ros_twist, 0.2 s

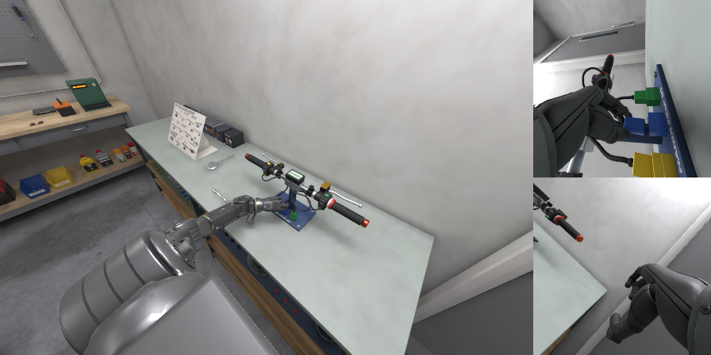R 391 -211 159, 62 16 -77, 74 19 64, 31, tips 12 9 91, 13 69 91, 5 36 62, -8 34 55, -18 32 50. L 567 374 72, 89 -8 -44, -15 88 -44, 11, tips 5 -25 105, 22 -48 107, 7 -48 105, -8 -37 47, -18 -35 43. Base. Head 43 40. Camera 114 59 691, 56 53 -64, 69 -73 0

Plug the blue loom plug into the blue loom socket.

right_twist: {linear: {x: 0.000, y: 0.000, z: 0.000}, angular: {x: 0.00, y: 0.00, z: 0.00}}
right_gripper: {position: 0.031}
right_thumb: {thumb_x: 0.000, thumb_y: 0.000, thumb_z: 0.000}
right_index: {index_x: 0.000, index_y: 0.000, index_z: 0.000}
right_middle: {middle_x: 0.000, middle_y: 0.000, middle_z: 0.000}
right_ring: {ring_x: 0.000, ring_y: 0.000, ring_z: 0.000}
right_little: {little_x: 0.000, little_y: 0.000, little_z: 0.000}
left_twist: {linear: {x: -0.010, y: -0.006, z: 0.000}, angular: {x: -0.31, y: -0.04, z: 0.09}}
left_gripper: {position: 0.000}
left_thumb: {thumb_x: 0.000, thumb_y: 0.000, thumb_z: 0.000}
left_index: {index_x: 0.000, index_y: 0.000, index_z: 0.000}
left_middle: {middle_x: 0.000, middle_y: 0.000, middle_z: 0.000}
left_ring: {ring_x: 0.000, ring_y: 0.000, ring_z: 0.000}
left_little: {little_x: 0.000, little_y: 0.000, little_z: 0.000}
cmd_vel: {linear: {x: 0.000, y: 0.000}, angular: {z: 0.00}}
head: {pan: 0.00, tilt: 0.00}
